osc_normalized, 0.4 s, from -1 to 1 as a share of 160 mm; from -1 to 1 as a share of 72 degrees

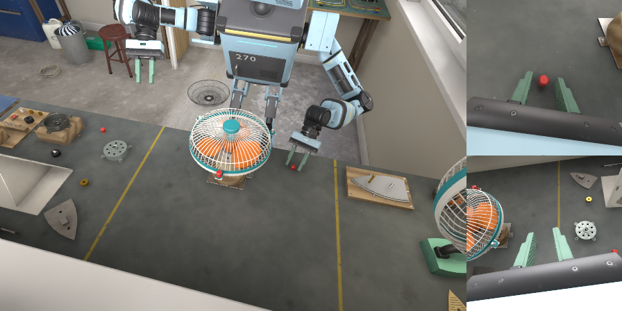R 563 -315 295, 69 15 -71, 21 -98 0, 31. L 565 239 18, 66 -24 -71, -33 -94 0, 40. Base. Camera 1233 115 797, -64 -11 -76, -22 97 4

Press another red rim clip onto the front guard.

[0.000, 0.000, 0.000, 0.000, 0.000, 0.000, 0.45, 0.002, 0.000, 0.001, 0.000, 0.000, 0.000, 1.00, 0.000, 0.000, 0.000]
